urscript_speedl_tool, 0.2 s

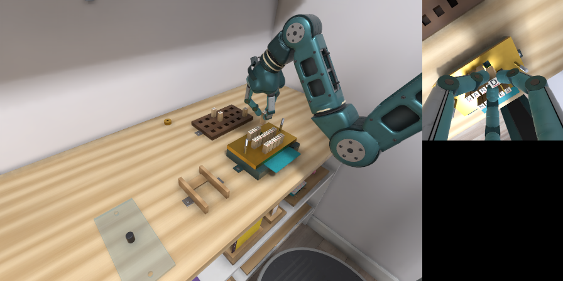R 168 334 555, 17 98 14, 93 -11 -35, 13, tips 0 -14 152, 13 8 152, -13 8 153. Base. Camera 1261, 2 63 78, 100 -2 0

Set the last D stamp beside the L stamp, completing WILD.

speedl(in_tool([0.001, -0.002, 0.011, 0.01, -0.14, 0.02]), a=5)
rq_move(254)
set_thumb([0.000, 0.000, 0.000])
set_index([0.000, 0.000, 0.000])
set_middle([0.000, 0.000, 0.000])
set_base([0.000, 0.000, 0.00])
